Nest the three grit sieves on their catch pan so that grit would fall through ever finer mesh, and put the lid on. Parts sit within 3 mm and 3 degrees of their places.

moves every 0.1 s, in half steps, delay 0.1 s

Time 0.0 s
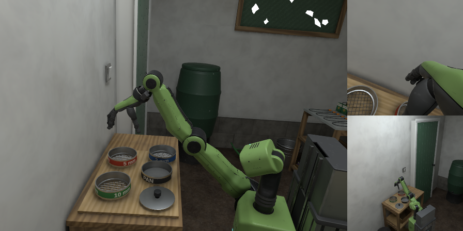C519 R459589466500600500402500521096t515488623i521606624m504606625r487607622e528598464

hold
R500498500
R500492500e500492500
R500482500e498484500
R500474500e498476500
R500466500e500466500
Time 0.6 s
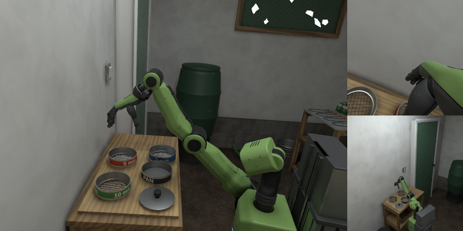C519 R459585466500600500402500521096t515488623i521606624m504606625r487607622e529594464

R500458500e504456499
R500450500e513442496
R500444498e523430494
R500444498e519434495
R498446498e510444498
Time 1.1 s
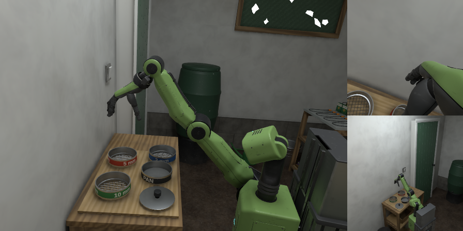C519 R460573466500600501402499521096t515488623i521606624m504606625r487607622e532579463

R498454500e498456500
R498452500e500454500
R498452500e500454500
R500450500e500454500
R498452500e500454500
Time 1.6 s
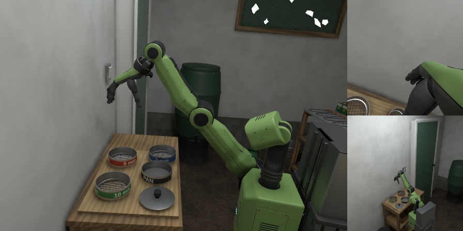C519 R459560466499600501402499521096t515488623i521606624m504606625r487607622e532567463

R498452500e500454500
R500452500e502454500
R500452500e502452500
R498452500e502452500
R498450498e502454500
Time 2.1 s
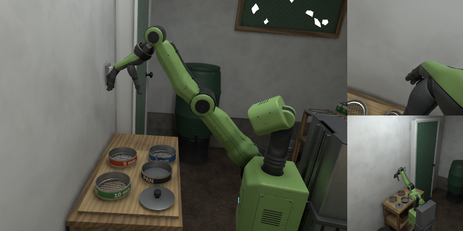C519 R459549466500600501402499521096t515488623i521606624m504606625r487607622e532554463

R500450498e500454500
R500452498e500454500
R498450500e502452500
R498452500e500454500
R500452500e502454500
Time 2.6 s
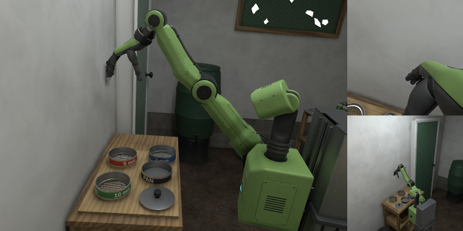C519 R459536466499600501402499521096t515488623i521606624m504606625r487607622e532542463

R500452500e500454500
R498450500e504450499
R498450500e502452500
R500450500e502454500
R500452500e500454500
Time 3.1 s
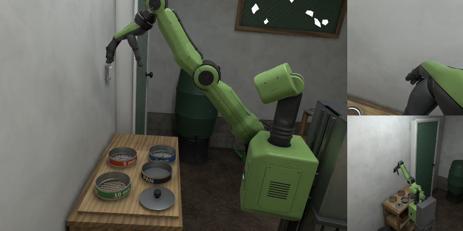C519 R459523466499600501402499521096t515488623i521606624m504606625r487607622e532529463

R498456500e494460501
R498462500e479478506
R498472500e477488506
R498482500e488490502
R502490500e498492500
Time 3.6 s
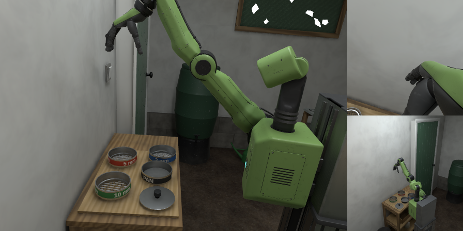C519 R459515466500600500402500521096t515488623i521606624m504606625r487607622e528523464

hold
hold
hold
B499500500
B493500503
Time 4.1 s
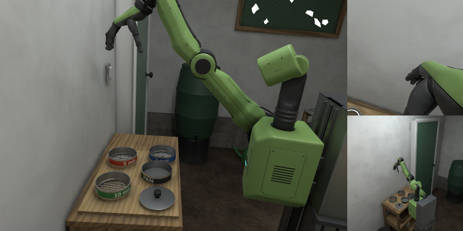C519 R459514466500600500402500521096t515488623i521606624m504606625r487607622e528523464

B482500508
B468500514
B455499519
B445499523
R505496495 B439499525
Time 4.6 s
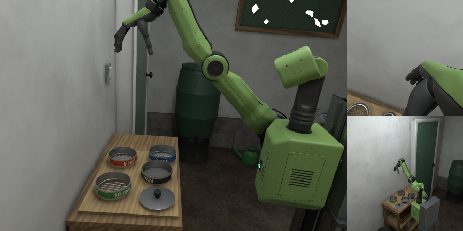C519 R474514455500600500401500516096t515488623i521606624m504606625r487607622e544523457

B435498526
B434498528
B437498526
B443499522
B451499520
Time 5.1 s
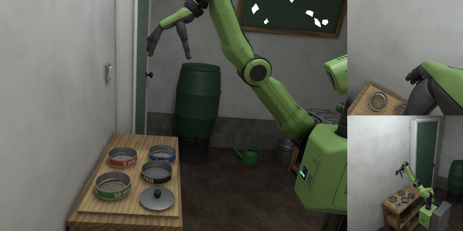C519 R504514437500600500400500506096t515488623i521606624m504606625r487607622e573522446

B462499515
R494504503 B475499511
hold
R492504503
hold
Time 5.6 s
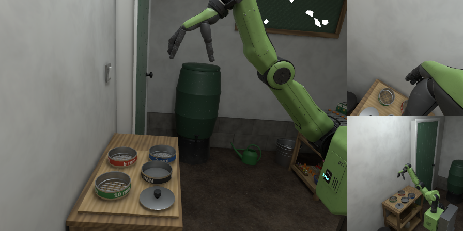C519 R515514432500600500400500503096t515488623i521606624m504606625r487607622e583522443

hold
hold
R495510507t500503501i500497501m500497500r500497500
R477526520498500498500t500511501i500489501m500488500r500488500
R459546537495502497500t500512501i500489501m500488500r500488500
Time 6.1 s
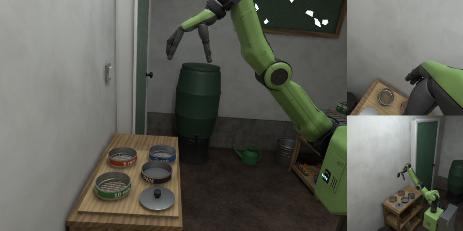C519 R512516434500600499400500503095t515492624i521601626m504602625r488602622e580525444

R453558546495504497500t500512500i500488500m500488500r500489500
R452568555496506499500t500511500i500489500m500488500r500488500
R451574557496506501500t500512500i500489500m500488500r500488500
R453580560496508503500t500513500i500489500m500488500r500488500
R459584561496510503500t500512500i500489500m500488500r500488500
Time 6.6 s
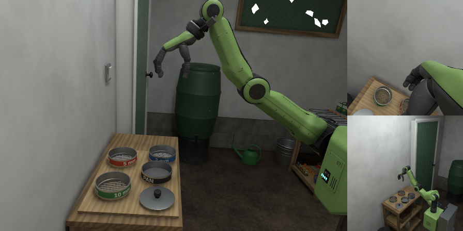C519 R500534448500600495400501508056t515511624i521583626m504582625r488583622e568543452

R467586560496512503500t500510500i500488500m500488500r500488500
R474586561499512504500t500509500i500495500m500495500r500495500
R482588562499512504500t500502500i500494500m500495500r500495500
R488590563501514504500t500503500m500497500
R496594561501514504500i500497499m500498499
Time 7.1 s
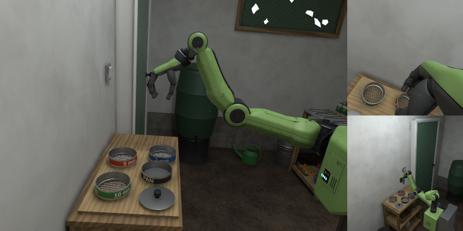C519 R493557464496600493402497519034t515521625i521571626m504571625r488571622e562568461

R502594559501514506500t501513497i500492498m500496499
R507594556503516506500t500503500i500498500m500499500
R513594555503516504500t501509498i500495499m500497500
R517594552505516503500t499495501i500504501m500501501
R521594551505516505500
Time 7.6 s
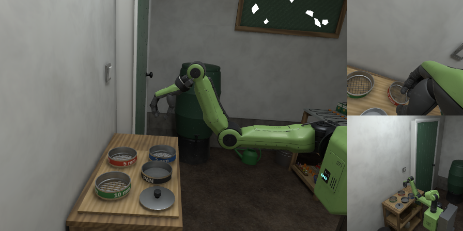C519 R495585479490599497406491534024t515528623i521567625m504568625r488570622e564596470

R527594550507516505500
R529592550507516505500
R531592550507516505500
R532594549509516505500
R534594549509514507500
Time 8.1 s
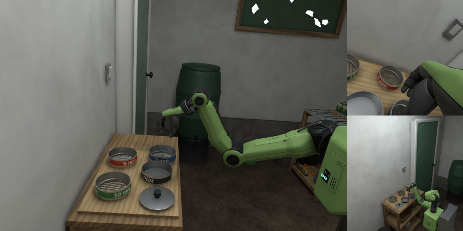C519 R502606491485599505412485545030t515525624i521569625m504569626r488570622e576620479

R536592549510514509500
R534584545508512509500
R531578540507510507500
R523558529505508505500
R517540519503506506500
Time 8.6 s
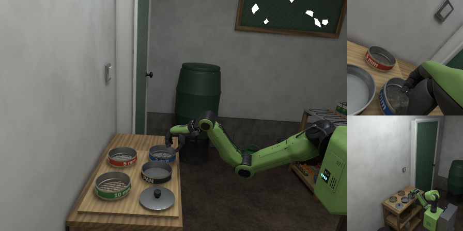C519 R510628503479597513419475553030t515524624i521569625m504569626r488570622e594636488

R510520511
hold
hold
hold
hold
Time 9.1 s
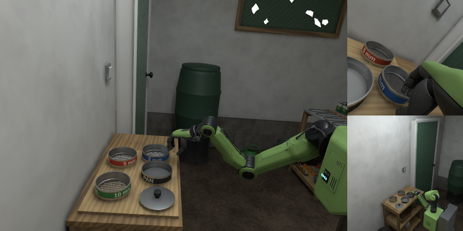C519 R511630504478597514420474553030t515524624i521569625m504569626r488570622e597638489

hold
R486500502500498500500
R470500505500496500500
R453502508500494500500
R443502511502494500500
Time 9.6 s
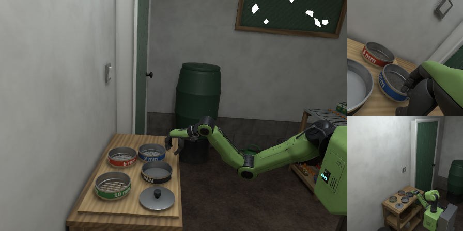C519 R506630505478597514418474551030t515524624i521569625m504569626r488570622e594636488

R451502510500494500500
R464500506500496500500
R482500503
R494498503
hold
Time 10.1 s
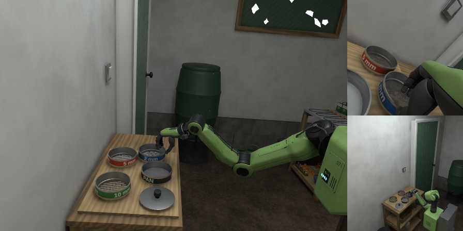C519 R498630506478597513417475549030t515524624i521569625m504569626r488570622e589633486

hold
R502512500t500504500i500496500m500495500r500495500
R500526500t500505500i500495500m500494500
R500536500500498500500i500495500m500494500r500494500
R500538498t500504500i500495500m500494500r500494500
R500536498t500503500i500495500m500494500r500494500
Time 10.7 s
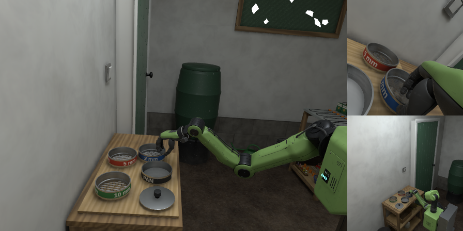C519 R498637506478597513416474548019t515529624i521564625m504562626r488564622e592635486

R500530500t500503500i500495500m500494499r500494500
R500518500t500503500i500494500m500494499r500494500
Rt500504500i500494500m500494500r500499500
Rt500504500i500494500
Rt500504500i500494500m500496500
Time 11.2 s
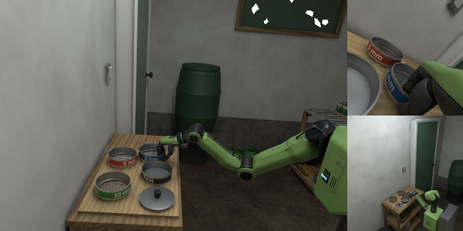C519 R498641506478597513416474548006t515534624i521556626m504554625r487558622e593637486

Rt500504500
Rt500502499i500497499r500499499
Rt501509497i499494497m500497498r500498499
Rt501515495i499491496m500496498r500498499
Rt502517494i499490496m500495498
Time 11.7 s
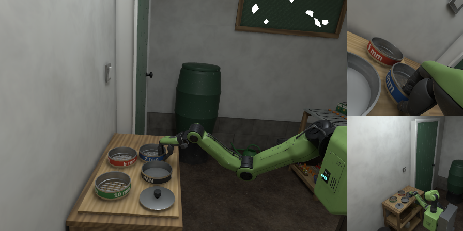C519 R498641506478597513416475548000t515537624i521553625m504552625r487557621e593637486

Rt502517494r500499500
Rt501516494i499489496m501494497
hold
Rr500498499
hold
R500496500
R500484500
R500466498
R501442494503500504500
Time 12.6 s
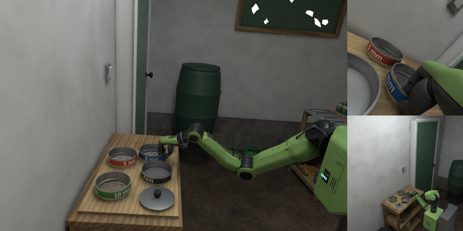C519 R497638506478597513416475548000t515537624i520553626m504551625r487557621e592636486

R504424489503498506500
R511418478508494511500
R514428463509490515500
R518448446506486513500
R521470434504484510500
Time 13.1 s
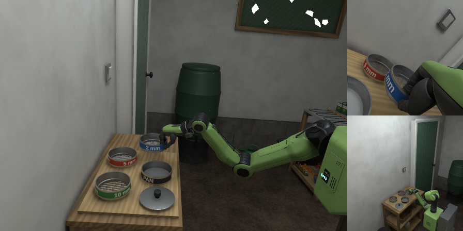C519 R499621501469594516416466542000t515537624i520552626m504551625r487557621e589634484

R527492417503480504500
R531510406502478502500
R529520404500476500500
R526526411500478500500
R520524434500482500500
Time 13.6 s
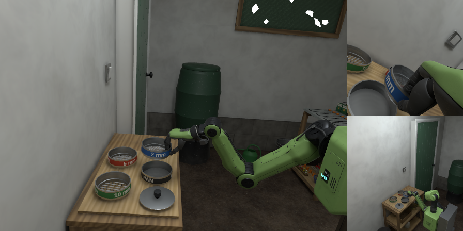C519 R507623476464593510410463524000t515537624i520552626m504551625r487557621e593643472

R513520457500488500500
R507510479
hold
hold
R500498500500500502500
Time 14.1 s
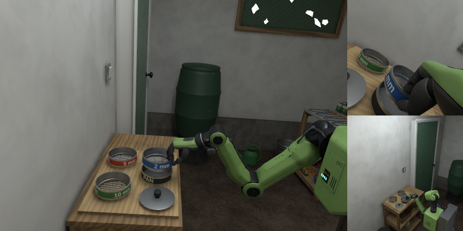C519 R509626471464593508409463519000t515537624i520552626m504551625r487557621e595646468

hold
hold
R496504501498502488500
R492510499496502478500
R492512499497502482500
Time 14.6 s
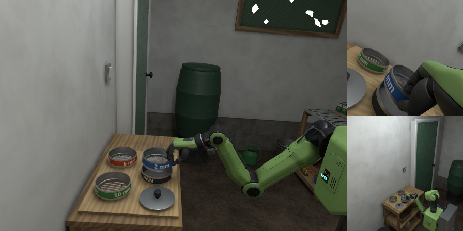C519 R508626471469595507407468520000t515537624i520552626m504551625r487557621e592643467

R498514500
R500514500500500502500t500516494m500495498
R500516500
R502520502501500508500
R504524501502498510500
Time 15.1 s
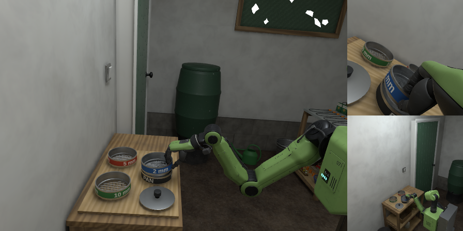C519 R507631470473596506406472520000t515537624i520552626m504551626r487557621e594645467

R504516501503498508500
hold
R502500500500500502500
R500500498
hold
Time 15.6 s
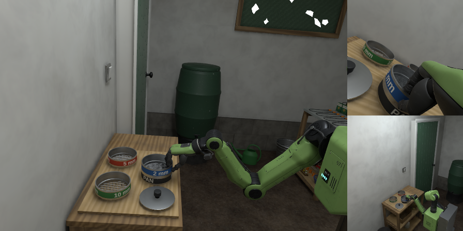C519 R508634471469595507407468519000t515537624i520552626m504551626r487557621e597647467

R500500500500500498500t500512496i500492497m500496498r500499500
Rt500504499i500497499m500499499
R500498500500500500500t500499500i500501500m500501500r500501500
Rt500498500i500502500m500502500r500502500
Rt500497500i500503500m500503500r500504500
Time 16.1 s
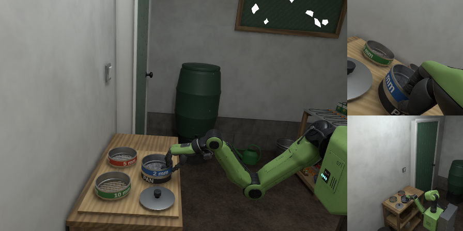C519 R508633471469595507407469519004t515535624i520554626m504553626r487558621e597647467

Rt500496500i500504500m500504500r500505500
Rt500488500i500514500m500513500r500510500
Ri500514499m500514499r500510500
Rt500494500r500506500
Ri501504500m500506500
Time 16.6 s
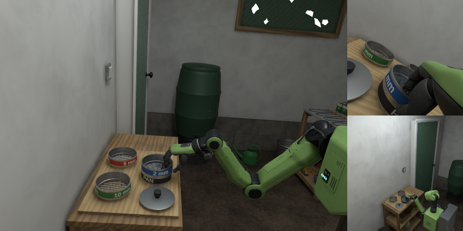C519 R508633471469595507407468519029t515524624i520568625m504567625r487569621e597647467

R500498500
R500484500
R500466500
R496448503500502500500
R489440506500502498500
